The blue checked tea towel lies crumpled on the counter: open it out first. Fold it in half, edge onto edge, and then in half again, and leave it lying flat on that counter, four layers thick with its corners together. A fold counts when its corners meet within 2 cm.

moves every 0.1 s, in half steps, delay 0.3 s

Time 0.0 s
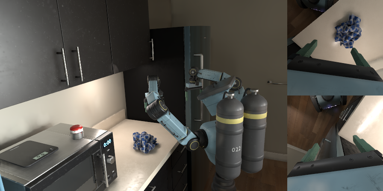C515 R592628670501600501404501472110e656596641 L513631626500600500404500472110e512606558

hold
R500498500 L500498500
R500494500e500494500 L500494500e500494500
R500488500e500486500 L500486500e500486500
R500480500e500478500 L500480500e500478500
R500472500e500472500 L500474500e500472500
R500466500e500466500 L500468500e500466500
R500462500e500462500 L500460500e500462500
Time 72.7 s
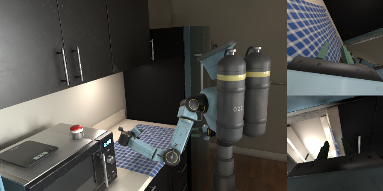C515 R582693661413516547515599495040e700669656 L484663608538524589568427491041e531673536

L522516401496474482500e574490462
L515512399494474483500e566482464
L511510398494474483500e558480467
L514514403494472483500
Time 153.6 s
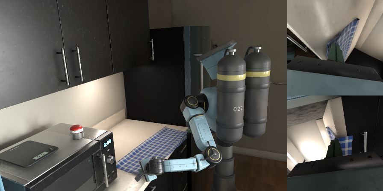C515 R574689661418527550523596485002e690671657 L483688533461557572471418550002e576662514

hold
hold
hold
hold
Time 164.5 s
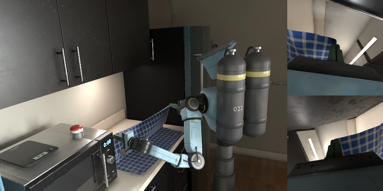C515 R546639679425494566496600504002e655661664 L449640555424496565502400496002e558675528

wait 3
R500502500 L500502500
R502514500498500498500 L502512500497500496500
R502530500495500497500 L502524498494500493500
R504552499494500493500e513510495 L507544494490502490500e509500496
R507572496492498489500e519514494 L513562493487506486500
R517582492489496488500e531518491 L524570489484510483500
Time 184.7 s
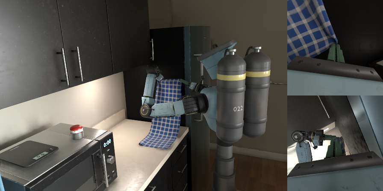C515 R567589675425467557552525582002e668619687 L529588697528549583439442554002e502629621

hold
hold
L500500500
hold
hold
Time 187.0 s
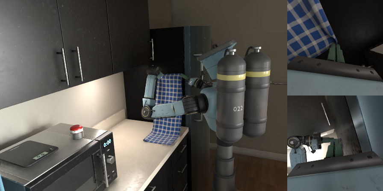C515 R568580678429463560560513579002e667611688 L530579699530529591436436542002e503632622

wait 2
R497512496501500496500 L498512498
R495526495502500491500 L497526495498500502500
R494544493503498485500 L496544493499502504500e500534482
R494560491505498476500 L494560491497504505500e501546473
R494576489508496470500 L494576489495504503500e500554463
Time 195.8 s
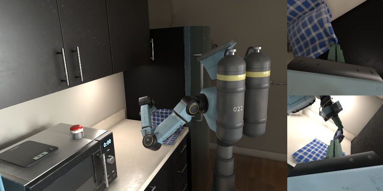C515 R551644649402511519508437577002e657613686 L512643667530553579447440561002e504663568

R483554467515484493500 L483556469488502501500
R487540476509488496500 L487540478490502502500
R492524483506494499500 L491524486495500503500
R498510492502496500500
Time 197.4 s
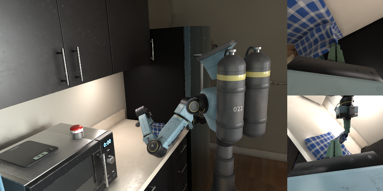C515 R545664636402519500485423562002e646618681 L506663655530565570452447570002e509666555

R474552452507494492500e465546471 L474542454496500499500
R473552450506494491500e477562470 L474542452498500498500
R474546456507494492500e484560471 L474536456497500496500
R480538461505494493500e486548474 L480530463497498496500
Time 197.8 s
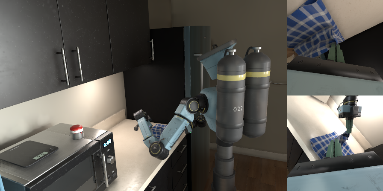C515 R541672629403523498480421558002e639622677 L502670649530566569451449570002e513667550

R486526470503496495500e490536480 L486522474498496498500
R492516483e495524487 L490514484498496498500
R496508493e499510494 L494506491
Re500502498
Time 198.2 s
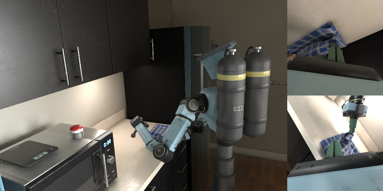C515 R535682620404528495473420554002e635634671 L497678639531566568450451571002e518668543

hold
hold
hold
hold
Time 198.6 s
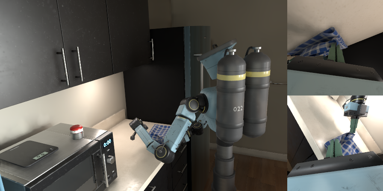C515 R534684617405529494472420553002e634637669 L495680637530567568448452571002e519668542

R504488507 L506490509500502500500
R508474519499504504500 L511478522500504502500
R515458532495506507500 L518462535501504504500
R521444541493506508500 L523450542503502504500
R526434548489508508500 L524442548505502503500
R528428553488512511500 L526436554507502503500e469492545
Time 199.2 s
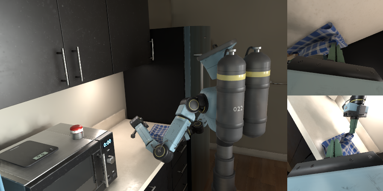C515 R535681620404527496475420554002e635636671 L497676640531567567450451571002e517668543

R528426557486514511500 L526430556511500502500
R529422559484516510500 L526426556514498499500
R529420559482518510500 L528424557514498497500
R531420559480520510500 L529422559513496495500
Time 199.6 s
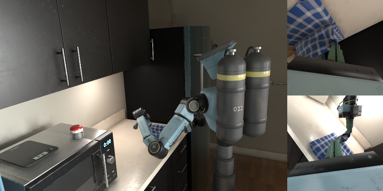C515 R540668629402522500483423561002e644631678 L502665649530566569452448571002e511666551

R531422561478520513500 L529420561513496495500
R532420563479522517500 L529420561515496495500
R532420563477522519500 L532418565515496495500
R531420561477522519500 L535418570517498494500
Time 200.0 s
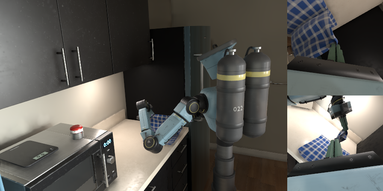C515 R546651642402515510497431572002e655624684 L508649662530558575449443564002e504663562

R529422561479524519500 L534420575517498492500
R530424563482524520500 L535424577514498491500e499480592
R529432561484524520500 L540430582512496491500e510482598
R531440561484524522500 L546440584512494491500
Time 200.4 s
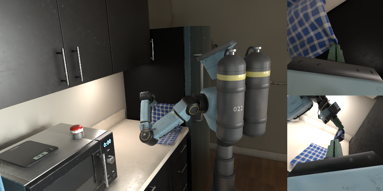C515 R554631657404505526520447582002e666622686 L516629678531547583445438556002e499657577

R528456553484524520500 L548456580509494494500
R521472543487522517500 L542472571505494495500
R514484530490516512500 L529488549
R510496518493510508500 L518500527
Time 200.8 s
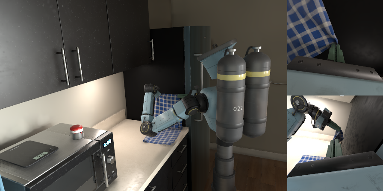C515 R560617671410495543542462583002e672621687 L525615695531538587439437549002e500653598

R503500505498504502500 L503504505
R497504495502500500500 L492506489
R491510486505496495500 L479510468500502502500
R487516476506490491500 L469514451499504504500
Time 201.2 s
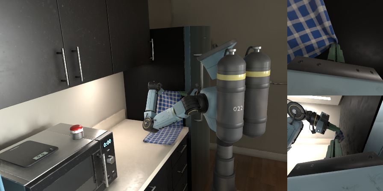C515 R563614676415492552552472580002e673624687 L531613704530536588437438547002e504651609

R483524467508484488500 L461524439495506505500
R481536459509482484500 L459536431493506508500
R478546456513480483500 L460550429493506508500
R476554452514478481500 L462560428491504508500
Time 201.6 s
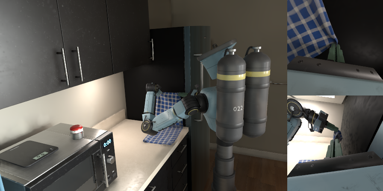C515 R561617673412494548547466582002e672624687 L526615697531537588439437548002e502652603

R475562450516478480500 L466566436492510512500
R477564450518478480500 L470568443495518517500e506520431
R478564452519478482500 L473568449494524522500e506516443
R478562454519478486500 L476566452493526524500
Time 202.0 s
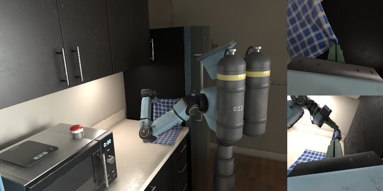C515 R556628663406502534529453583002e670623687 L518626681532544584445436554002e498655585

R481560457520480488500 L478562456493528526500
R481560457518480488500 L479562457493528526500
R484558461518482488500 L479560459493528526500
R484556463516484488500 L480556461493530526500
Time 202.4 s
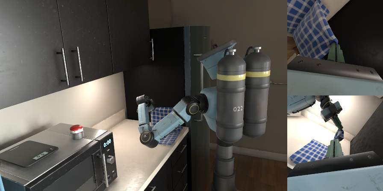C515 R551641653402509519510439578002e665624686 L512641670539553576466431565002e499658572

R484552464514486491500 L483552467493530526500
R487548466513486493500 L486550470493528526500
R488542470513488493500 L486544472493528526500
R490538473509492494500 L487538476495528526500
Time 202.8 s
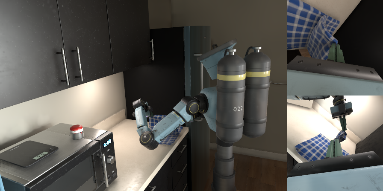C515 R547654644402515509495429570002e659625684 L508653662543564564495431572002e499657564

R492528481505494497500 L488528482495526524500
R496520489504494499500 L491518488494522522500
R499510494 L495508495497514513500
R502502498
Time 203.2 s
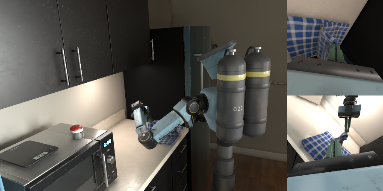C515 R545663638402519502487424563002e653628682 L506662656542574552522435573002e497654562

L498500500500500502500
hold
hold
hold
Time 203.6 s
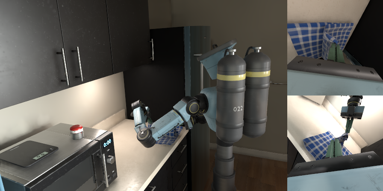C515 R544665637402519500485423562002e652629681 L505663655541578547533439572002e495651562

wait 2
R497500496500500500500 L497502496499506506500
R494502491502500498500 L496504491497512513500e495494503
R490506484504500497500 L492508483496520519500
R489510476504498497500 L489512478494524522500
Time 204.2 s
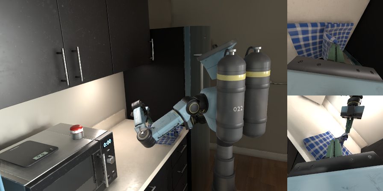C515 R544665637402519500485423562002e652629681 L505663655541578547534439572002e495651562

R486518470505496495500 L486518472495526524500
R485526468507496492500 L484524471495528524500
R485530466507498494500 L483528469495528524500
R485534466505498495500 L485528468493528526500
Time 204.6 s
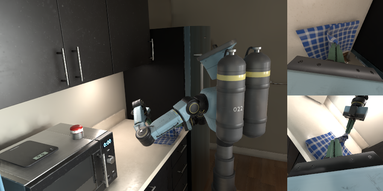C515 R542666633402521500483421560002e648629680 L504665651536585538553448567002e493648562

R486538470505496495500 L486528472493528526500
R488538472505496495500 L488530474495528524500
R491538475505498495500 L489532476495526524500
R492534479505498495500 L490528480495526526500
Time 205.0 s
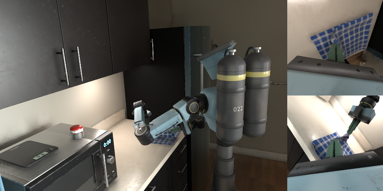C515 R538673626403525499479420555002e641631676 L501671644526592528574462556002e492644558

R492530483e490522484 L493522485495526524500
R493524487502498498500e499528486 L494518489494524522500
R496518491502498498500e504524491 L494512493495520517500
R499510494e507518496 L497506496497516515500
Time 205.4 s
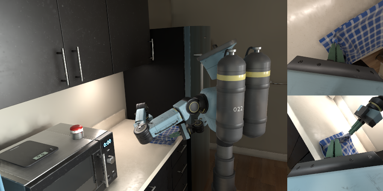C515 R535681621404528498475418552002e636635672 L499678639514597520589479540002e491641556

Re506512499 L498502498
R502502500
L498498500500500500500
hold
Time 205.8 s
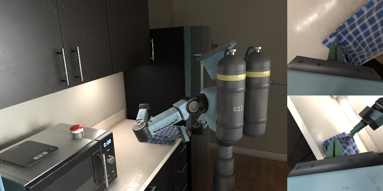C515 R534684619404529497474418551002e636640669 L498680638504599515596491528002e490638556

hold
hold
L498500500500500500514
hold
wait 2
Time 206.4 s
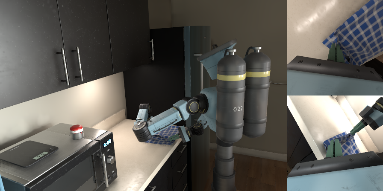C515 R534684619404529497474418551002e636641669 L498680638504599515596492528002e490638556

hold
hold
hold
hold
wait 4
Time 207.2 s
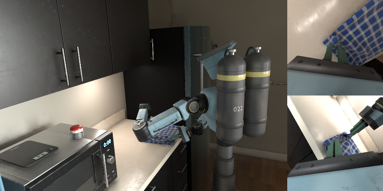C515 R535684619404529497474418551002e636641669 L498680638504599515596492528016e490638556

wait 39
L498498500
L494498499
L485498497
L476500493
L463498489
L452494488
L450486484
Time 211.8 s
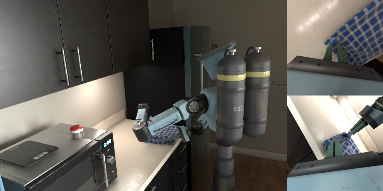C515 R535684619404529497474418551002e636641669 L495680638504599515596492527016e490637556

L448478478500500500504
L453466471
L460456467
L470450465
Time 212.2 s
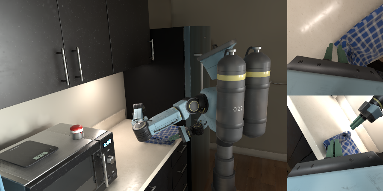C515 R535684619404529497474418551002e636641669 L487678635505599515596491527016e490636553

L477452468
L487464478e500488490
L493476487e498482488
L497488495
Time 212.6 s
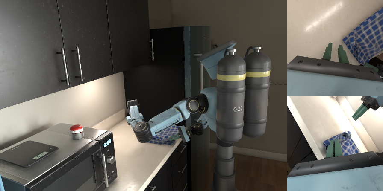C515 R535684619404529497474418551002e636641669 L478668627504599515596491527020e491636549

hold
hold
L521506510500506502500
L543512520500516502500
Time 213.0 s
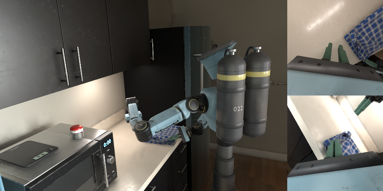C515 R535684619404529497474418551002e636641669 L476664625504599515596492527020e491633547

L560516530499524504500
L569520537499528504503
L572522540499528504500
L570522542501528504500
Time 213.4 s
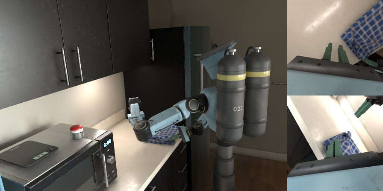C515 R535684619404529497474418551002e636641669 L481665627504599515597492522020e490633548

L555518536501522504500e474378540
L536516525498516502500e484338548
L529516520498514502500e497354562
L531518522498514502500
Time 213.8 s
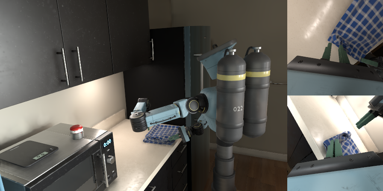C515 R535684619404529497474418551002e636641669 L496670635503599513600496502023e486621554

L534534524496518501500
L533552522492522502500
L524554515493518504500
L511546506496512503500
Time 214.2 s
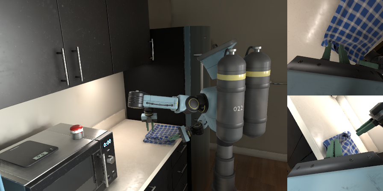C515 R535684619404529497474418551002e636640669 L504674641502599510599499488023e484592567

L496534491498506500500
L487522478
L482514475
L482510475502500500500
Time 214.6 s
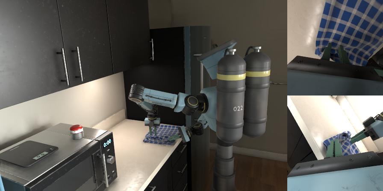C515 R535684619404529497474418551002e636641669 L509685643501600505597500477023e485587583

L479504476504502499500
R500500500 L476500474504504499500
L476498474504506499500
L479496476506508499500
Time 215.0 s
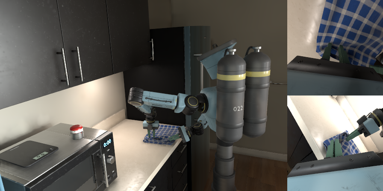C515 R535684619404529497474418551002e636641669 L505688638502600506597500476023e484590578

L479496480506508499500e503528444
L480496482506508501500e506480472
L476492483506506501500
L475492481506504499500
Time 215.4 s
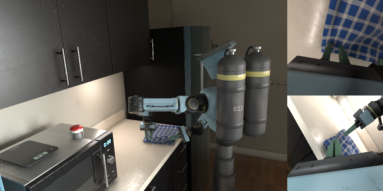C515 R535684619404529497473418551002e636641669 L500688633503599510596499472023e483599563

L473492479504502499500
L471490480504500499500
L474486481504498499500
L476484483504496499500
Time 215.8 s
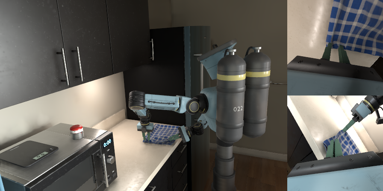C515 R535684619404529497474418551002e636641669 L495686629504599514595501468023e485591560

L478480484504494499500
L481478486505494497500
L483476487505494497500
L483474489504494497500
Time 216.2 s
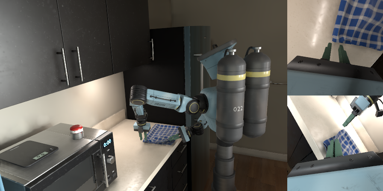C515 R535684619404529497474418551002e636641669 L489683625505598517595501470023e488583558

L483472489504494497500
L484472491504494497500
L489480494504496499500
L495492497502498500500
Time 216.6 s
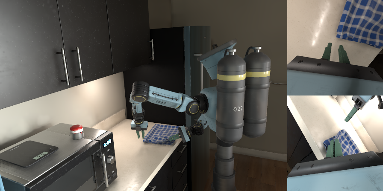C515 R535684619404529497474418551002e636641669 L486678622506598521597500474023e491577554

hold
hold
L512520498494502501495
L520540498488504502489
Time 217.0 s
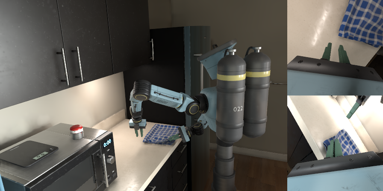C515 R535684619404529497474418551002e636641669 L484674621506597524597500476023e493574551

L520554500487506505500
L516558501487508505500
L513554505489508504500
L511542512490506502500
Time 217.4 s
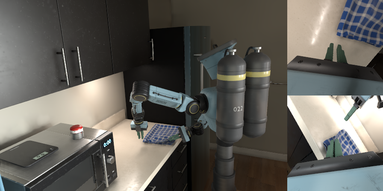C515 R535684619404529497474418551002e636641669 L486680621505598518597499475012e491576554

L509526514494504501500
L506514517498504500500
L503506516
L503502514
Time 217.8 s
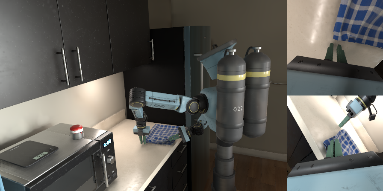C515 R535684619404529497474418551002e636641669 L489690622504599510595499470012e486587559

L501500514
L501500514
L501500514
L501500512
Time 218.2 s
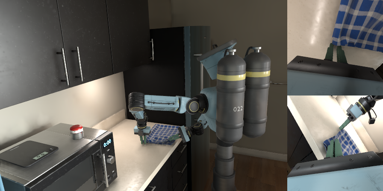C515 R535684619404529497474418551002e636641669 L490691626504599509595500468012e485593560

hold
hold
hold
R500502502510498500500
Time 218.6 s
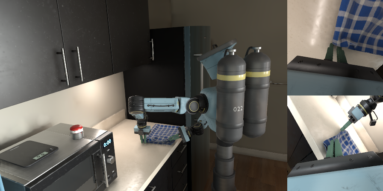C515 R535684619404529497474418551002e636641669 L490691628504599510595500468012e484598559

R501504504518494500500
R503504505525494501500
R505502505525494503500 L500498500
R505502503525494501500 L496494491502500500500
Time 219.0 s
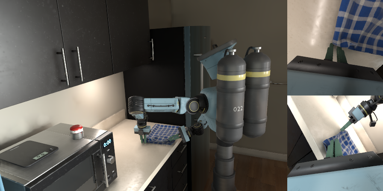C515 R535685619404529498473416546002e636640669 L490691628504599509595500468012e484598559

R503502504521496502500 L492488481504500499510
R502500502513498501500 L492472483508502498500
L499456488507504496524
R500500500 L516448497507504496500
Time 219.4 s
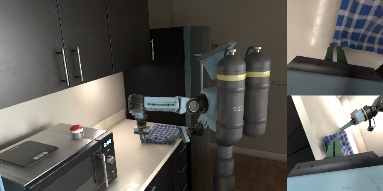C515 R536685620404528498472408529002e634637670 L489691627504599510595500468012e484596559

L534448505507504496538
L548458514507502496500
L553472519506500499535
L547486519504500499500e502488510
